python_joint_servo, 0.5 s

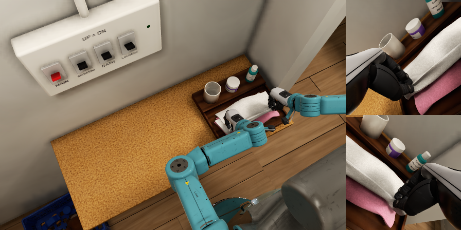R joints 54 68 -77 127 23 -63 74, 437 -274 72, 4 0 -100, 100 -1 4, 0, tips 15 31 124, 21 45 124, 5 42 122. L joints 65 1 -90 95 20 -94 91, 439 -78 70, 4 0 -100, -100 0 -4, 0, tips 16 -30 124, 21 -43 123, 4 -44 124. Torso joints 323. Base. Camera 152 341 1214, 35 -19 -92, -46 -89 0
right.servo_j([0.942, 1.182, -1.342, 2.209, 0.402, -1.091, 1.296])
right.gripper.move(0.000)
right.move_thumb(0.015, 0.031, 0.124)
right.move_index(0.021, 0.045, 0.124)
right.move_middle(0.005, 0.042, 0.122)
left.servo_j([1.142, 0.019, -1.573, 1.661, 0.343, -1.633, 1.593])
left.gripper.move(0.000)
left.move_thumb(0.016, -0.030, 0.124)
left.move_index(0.021, -0.043, 0.123)
left.move_middle(0.004, -0.044, 0.124)
torso.move(0.323)
base.move(0.000, 0.000, 0.000)

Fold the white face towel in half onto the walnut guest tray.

right.servo_j([0.879, 1.202, -1.359, 2.242, 0.319, -1.083, 1.349])
right.move_thumb(0.020, 0.069, 0.105)
right.move_index(0.017, 0.021, 0.109)
right.move_middle(0.005, 0.034, 0.117)
left.servo_j([1.100, 0.020, -1.605, 1.690, 0.303, -1.653, 1.629])
left.move_thumb(0.021, -0.069, 0.105)
left.move_index(0.017, -0.022, 0.110)
left.move_middle(0.005, -0.034, 0.117)
